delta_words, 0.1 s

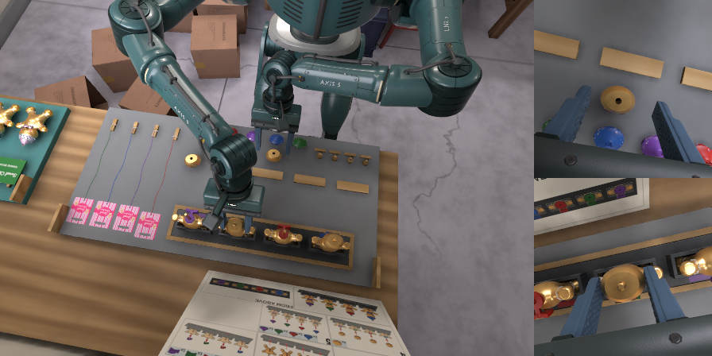R -66 625 127, -6 93 -35, -99 -1 16, 44. L 19 665 337, -6 93 -37, -99 0 16, 66. Base. Camera 746, 0 94 35, 100 -1 0

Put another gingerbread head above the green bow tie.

R right 0 close 10 L right 1 down 4 near 1 tipaway 0
